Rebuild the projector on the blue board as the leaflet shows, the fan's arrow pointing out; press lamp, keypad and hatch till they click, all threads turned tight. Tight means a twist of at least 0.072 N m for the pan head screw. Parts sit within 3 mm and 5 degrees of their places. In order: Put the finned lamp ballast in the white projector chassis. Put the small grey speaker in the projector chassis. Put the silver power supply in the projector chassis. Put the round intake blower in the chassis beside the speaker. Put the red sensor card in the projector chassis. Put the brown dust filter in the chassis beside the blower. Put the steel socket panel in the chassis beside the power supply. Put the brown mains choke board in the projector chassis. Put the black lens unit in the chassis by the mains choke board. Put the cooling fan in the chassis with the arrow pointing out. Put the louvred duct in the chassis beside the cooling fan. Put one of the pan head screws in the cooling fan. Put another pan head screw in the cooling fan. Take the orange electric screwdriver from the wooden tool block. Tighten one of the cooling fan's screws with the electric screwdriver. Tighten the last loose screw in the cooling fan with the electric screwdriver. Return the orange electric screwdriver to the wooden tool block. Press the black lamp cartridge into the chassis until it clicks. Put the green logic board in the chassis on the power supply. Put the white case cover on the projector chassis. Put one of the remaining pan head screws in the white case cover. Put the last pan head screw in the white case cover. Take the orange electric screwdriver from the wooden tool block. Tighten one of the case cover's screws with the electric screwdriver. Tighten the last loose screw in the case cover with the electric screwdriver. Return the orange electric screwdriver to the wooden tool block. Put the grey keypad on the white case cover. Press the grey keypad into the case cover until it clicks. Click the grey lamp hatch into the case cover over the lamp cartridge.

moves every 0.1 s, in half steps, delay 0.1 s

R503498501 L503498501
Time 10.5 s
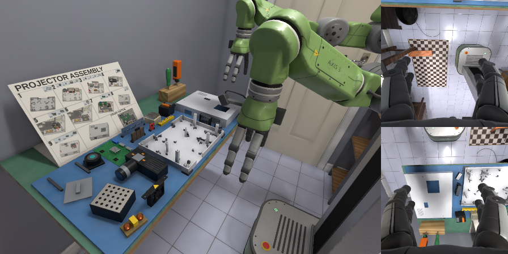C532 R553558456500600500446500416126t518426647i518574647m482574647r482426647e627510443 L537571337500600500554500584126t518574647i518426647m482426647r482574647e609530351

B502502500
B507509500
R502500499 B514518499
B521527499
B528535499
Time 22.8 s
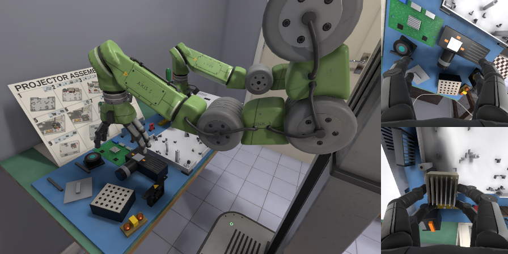C532 R494605446503600505446506416051t519463647i518530646m482527645r482477645e566552419 L452592367500600500599500485126t518574647i518426647m482426647r482574647e520551337

R503528498i501488497m501493498r501498500
Ri501487497m501492498r501499500
R502502496
Ri501488497m501493498r501498501
Ri501488497m501493498r501498501
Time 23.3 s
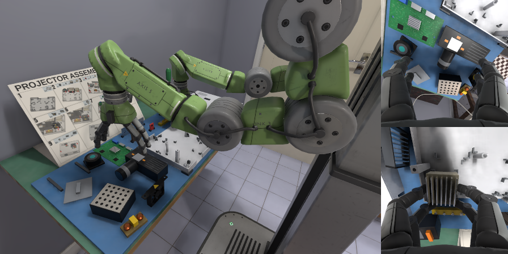C532 R494608446503600505446506416051t519463647i518530646m482527645r482477645e566553419 L452591367500600500599500485126t518574647i518426647m482426647r482574647e520551337

Ri501487497m501493498r501498501
Ri501488497m501493498r501498500
Ri501488497m501493498r501498500
Ri501488497m501493499r501498501
Ri501487497m501492499r501498501e490480507
Rt499515497i501487497m502492499r502498501e490480507
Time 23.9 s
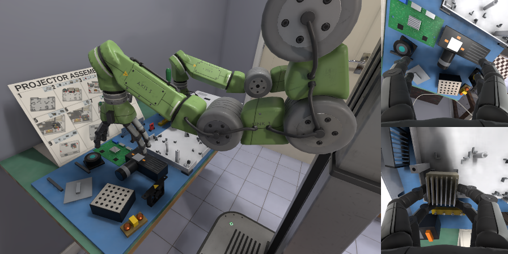C532 R494608446503600505446506416051t519463647i518530646m482527645r482477645e566553419 L452592367500600500599500485126t518574647i518426647m482426647r482574647e520551337

R501500497i502487497m502492498r502498500
Rt499514497i502488497m502493498r502497500
Ri502489497m502494498r502497500
R499500496500496500500i502489498m502494499r502497501
R499504496502494499500i502488497m502493498r502497501
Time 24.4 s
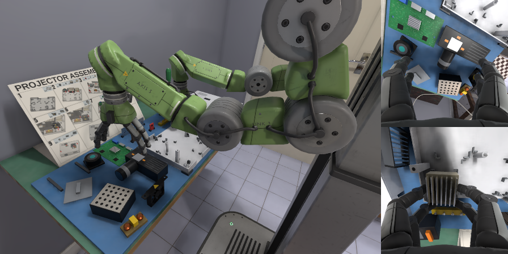C532 R493609446503600505447506415051t519463647i518530646m482527646r482477645e566552419 L452592367500600500599500485126t518574647i518426647m482426647r482574647e520551337

R498512494502494499500t499515497i502487497m502492498r502498501
R498516494502496499500i502487497m502492498r502498501
R499520496i502487497m502492498r502498501
R502518499i502487497m502493498r502498501
R502512499i502488497m502493498r502498500
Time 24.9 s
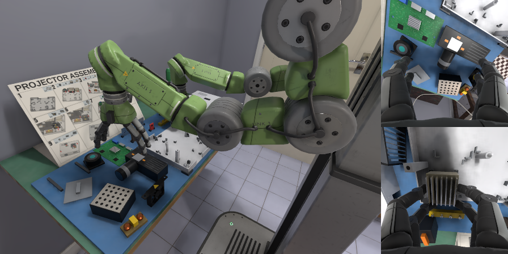C532 R493613446504600506450508414051t519463647i518530646m482527645r482477645e565553419 L452592367500600500599500485126t518574647i518426647m482426647r482574647e520551337

R502508496t499514497i502488497m502494499r502498500
Ri502488497m502494499r502498500
Rt498515497i502487497m502493499r502498501
Rt498517496i502486496m502491498r502500500
Rt499518496i502485496m502490498r502502500
R503504498i502485496m502490498r502502500
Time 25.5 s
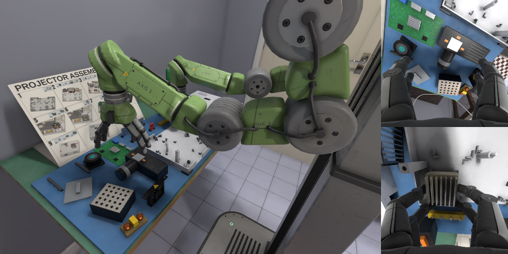C532 R493613446503600506450507414051t519463646i518529645m482527645r482477645e565554419 L452592367500600500599500485126t518574647i518426647m482426647r482574647e520551337

R503498498i502484496m502490498r502502500
R502490499i502484496m502490498r502501500
R501480497i502485496m502490498r502501500
R502476496i502485496m502490498r502500500
R502480496i502486496m502491498r502500500e492484505 Le492502505
R502488496t499517496i502486496m502491498r502499500
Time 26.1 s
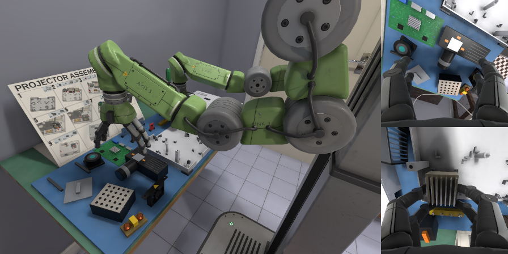C532 R493609446504600506450507414051t519463646i518529645m482527645r482477645e565552419 L452592367500600500599500485126t518574647i518426647m482426647r482574647e520552337

Rt499516497i502486497m502492499r502499501
Ri502486497m502492499r502499501
Ri502486497m503492498r502499500
Ri502487497m503492498r502499500
Rt499514497i503488497m503493498r502498500
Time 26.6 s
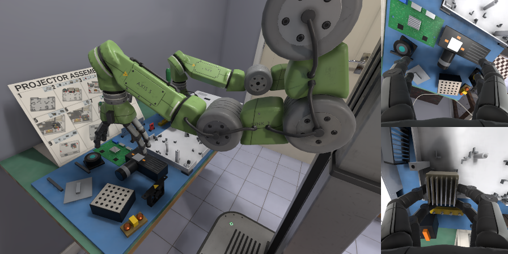C532 R493608446504600506450507414051t519463646i518530646m482527646r482477645e565551419 L452592367500600500599500485126t518574647i518426647m482426647r482574647e520552337

R503502498i503488497m503494498r502497500
R503506498i503488497m503494498r502497500
R503512501t499515497i503488497m503493498r502498500
R502516499t499516497i503486496m503491498r502499500
R502518499t499517497i503485496m503490498r502500501
R502516496501498502500i503485496m503490498r502500501
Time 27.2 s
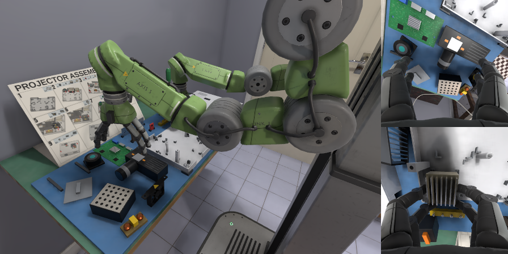C532 R493612446504600506450508414051t519463646i518530646m482527645r482477645e566552419 L452592367500600500599500485126t518574647i518426647m482426647r482574647e520552337

R502514496i503485496m503490498r502500501
R503514498500500500500t499516497i503486496m503491498r502500500
Ri503486497m503492498r502499500
R503510498t499514497i503487497m503493498r502498500
Ri503487497m503494499r502497501
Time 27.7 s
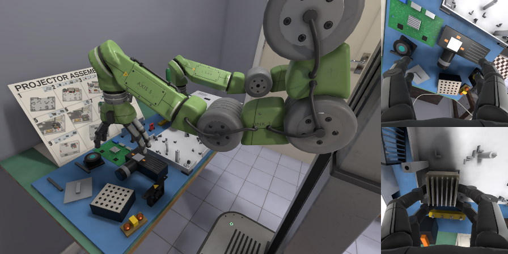C532 R493613446504600507450508414051t518463646i518530646m482527646r482478645e565553419 L452591367500600500599500485126t518574647i518426647m482426647r482574647e520552337

Rt500514498i503488497m503494499r502497501
R503506498i503486497m503493499r502498501
R503502498t500515497i503486496m503492498r502499500
R503494498i503486496m503492498r502499500
R503482498i503486497m503492498r502499500
R502476496i503486496m503492498r502500500
R502480496i503486496m503492498r502500500
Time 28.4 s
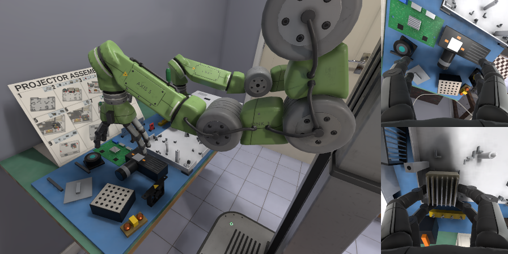C532 R493610446503600507450508414051t519463646i518530646m482527646r482477645e566552419 L452592367500600500599500485126t518574647i518426647m482426647r482574647e520552337

R502488496i503486496m503492498r502500500
Ri503486496m503492498r502500500
R501498497i503486496m503492498r502500500
Ri503486496m503492498r502500500
Ri503486496m503492498r502500500
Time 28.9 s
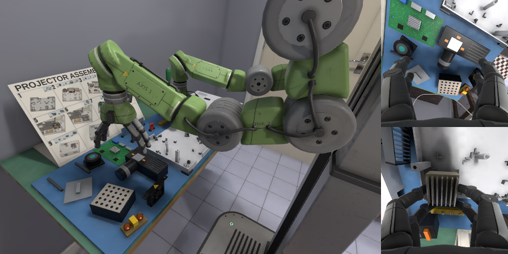C532 R493608446503600507450508414051t519463646i518530645m482527645r482477645e566551419 L452592367500600500599500485126t518574647i518426647m482426647r482574647e520552337

R502500496i503486496m503492498r502500500
R502504496499498503500i503486496m503492498r502500500
R501508494498498508500t499516497i503485496m503492498r502500500
R501514494498498508500i503485496m503492498r502500500
R502516496497498507500i503485496m503492498r502500500
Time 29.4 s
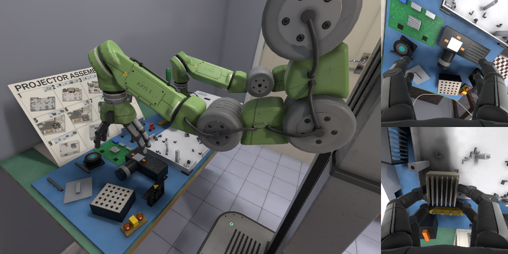C532 R493611446499600505451504413051t518463646i518530645m482527645r482477645e568553419 L452591367500600500599500485126t518574647i518426647m482426647r482574647e520552337

R501518497i503486496m503492498r502500500
R502516496i503486496m503492498r502500500
R502510496501500502500i503486496m503492498r502500500
Ri503486496m503492498r502500500
Ri503486496m503492498r502500500
